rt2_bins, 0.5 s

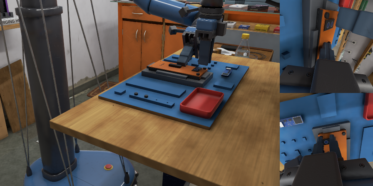R 561 19 75, 0 -1 -100, 0 -100 1, 18. L 486 27 52, 1 -87 -48, -1 -48 87, 0. Base. Camera 771 -738 296, -45 79 -40, 86 50 2

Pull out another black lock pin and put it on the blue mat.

0 132 139 112 128 128 128 205 128 128 128 128 128 128 254 128 128 128
